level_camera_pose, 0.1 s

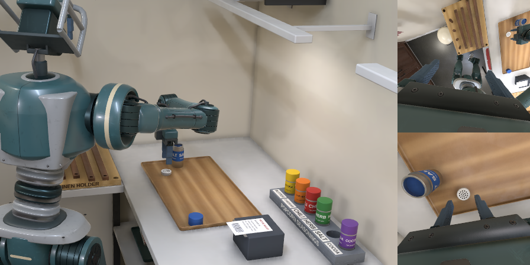R -81 862 2049, -1 100 0, 28 0 -96, 50. L -461 416 1991, 0 100 0, 97 0 -23, 110. Base. Camera 933, 1 35 94, 100 -4 0
R480715762499600500528500404050 L385604748500600500597500477110 B500500500

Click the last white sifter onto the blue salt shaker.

R480717763
